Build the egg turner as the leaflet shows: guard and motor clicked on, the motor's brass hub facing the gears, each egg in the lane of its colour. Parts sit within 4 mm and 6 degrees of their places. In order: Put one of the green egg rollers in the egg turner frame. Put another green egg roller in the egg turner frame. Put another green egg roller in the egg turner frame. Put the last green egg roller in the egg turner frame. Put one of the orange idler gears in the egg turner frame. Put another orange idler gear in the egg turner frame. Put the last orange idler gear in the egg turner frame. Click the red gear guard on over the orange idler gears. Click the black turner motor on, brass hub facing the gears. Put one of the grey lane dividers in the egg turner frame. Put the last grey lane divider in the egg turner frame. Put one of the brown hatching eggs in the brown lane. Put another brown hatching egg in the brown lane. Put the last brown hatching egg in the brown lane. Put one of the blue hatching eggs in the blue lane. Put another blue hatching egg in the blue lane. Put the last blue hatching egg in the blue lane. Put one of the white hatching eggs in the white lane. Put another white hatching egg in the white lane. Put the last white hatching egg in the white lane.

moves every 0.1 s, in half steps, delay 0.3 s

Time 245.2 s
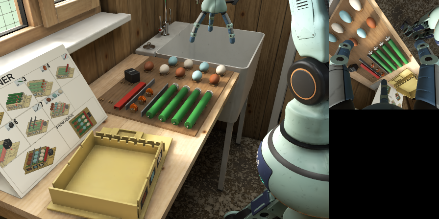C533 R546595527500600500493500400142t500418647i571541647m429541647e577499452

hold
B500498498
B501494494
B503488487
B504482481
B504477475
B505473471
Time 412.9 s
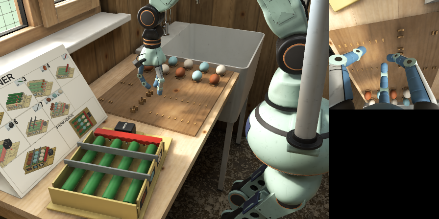C533 R493632502500600496452504587041t500446647i513508646m487508646e551508485

R533500603504472501500
R534500601504472499500
R533502603503472499500
R535504604502472501500
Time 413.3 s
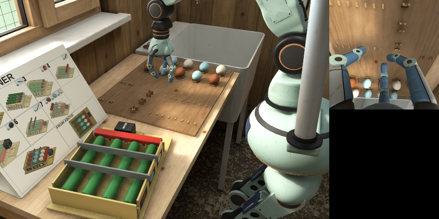C533 R500632524500600497435502576041t500446647i513508646m487508646e553509493

R534504601502472501500
R533506603504472501500
R530514594502474501500
R528520582502478501500
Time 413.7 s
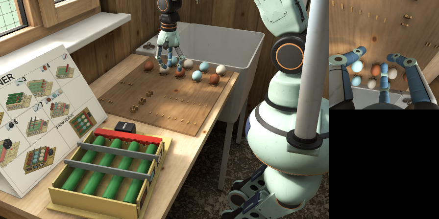C533 R508633547500600498420501560041t500446647i513508646m487508646e555511503

R520528562503484499500
R513532541503488499500
R506524519
hold
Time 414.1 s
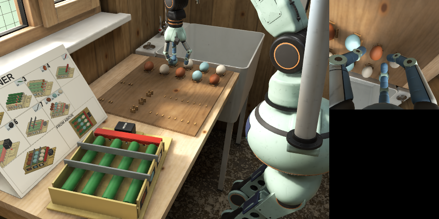C533 R514636566500600499411501545041t500446647i513508646m487508646e556517513

R500502500502500501500
R500500500
hold
hold
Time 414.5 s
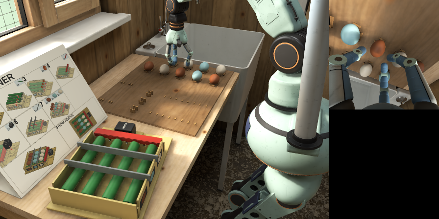C533 R515640570500600500409501541041t500446647i513508646m487508646e555520518

R500516500
R500532500
R500534500
R501528498
R501524498
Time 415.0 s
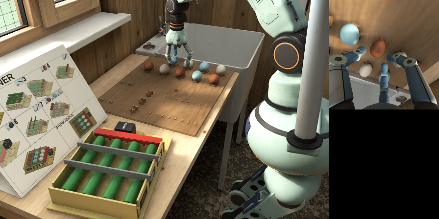C533 R515641570500600500409500541041t500446647i513508646m487508646e554521518

R500520500
R500512500
hold
hold
